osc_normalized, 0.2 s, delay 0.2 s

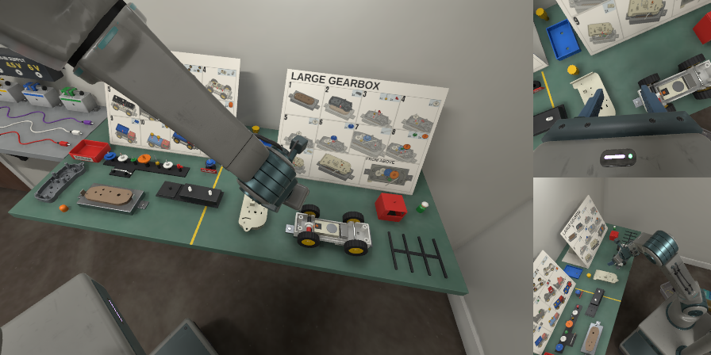R 562 55 102, 52 15 -84, 24 -97 -2, 68. Camera 266 -129 550, 51 42 -75, 67 -74 5

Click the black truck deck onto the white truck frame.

[-0.083, 0.171, 0.001, 0.022, -0.044, 0.385, -0.24]
